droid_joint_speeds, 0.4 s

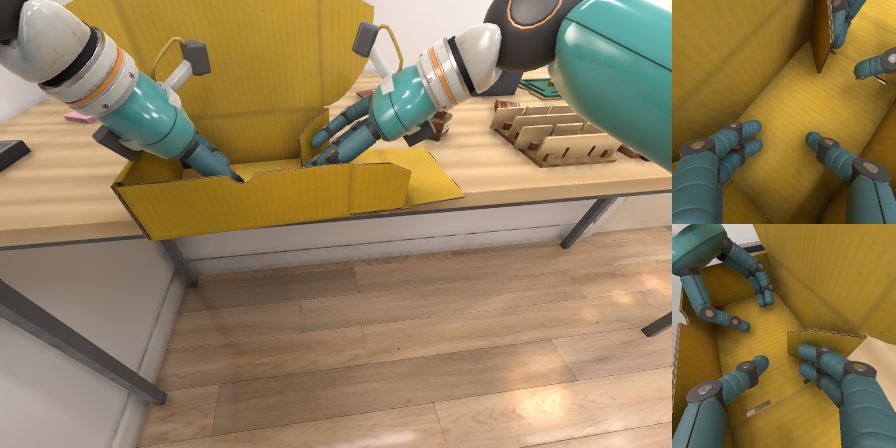R joints 38 30 -24 98 67 -63 56, 506 -34 842, 28 73 -62, 93 -36 -1, 31, tips 0 -25 146, 12 23 146, -12 24 147. L joints 33 10 -10 107 25 -95 66, 498 87 823, 38 -34 -86, -77 -63 -9, 47, tips 0 32 145, 12 -32 146, -12 -31 146. Torso joints 469. Base. Head -8 44. Camera 187 -11 1023, 72 -10 -69, -13 -99 0

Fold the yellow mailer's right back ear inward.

[0.07, -0.04, -0.01, -0.13, 0.02, 0.01, -0.05, 0.83, 0.000, 0.013, 0.001, 0.000, -0.014, 0.000, 0.000, -0.016, 0.000, 0.00, 0.00, 0.00, 0.00, 0.00, 0.00, 0.00, 0.53, 0.000, 0.000, 0.000, 0.000, 0.000, 0.000, 0.000, -0.003, 0.002, 0.000, 0.000, 0.000, 0.000, 0.00, 0.00]
